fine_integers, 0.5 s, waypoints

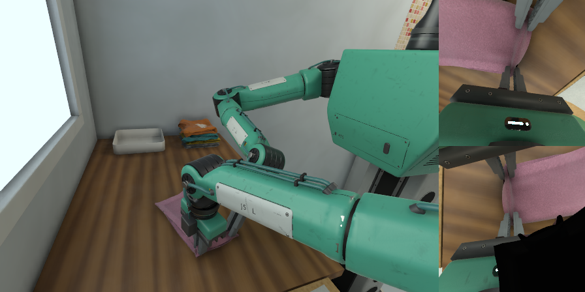R 533 40 801, 37 10 -92, 38 -92 5, 8. L 622 73 800, -1 -7 -100, -39 92 -6, 9. Base. Camera 710 420 1227, -28 -87 -41, -96 28 8
53279,4030,80098,-29918,-6125,-6076,810,62187,7261,79996,6251,-30541,1026,877,0,0,0

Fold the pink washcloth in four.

53606,3485,81032,-29998,-6313,-5979,582,62386,6852,80998,6651,-30405,957,421,2,-1,0
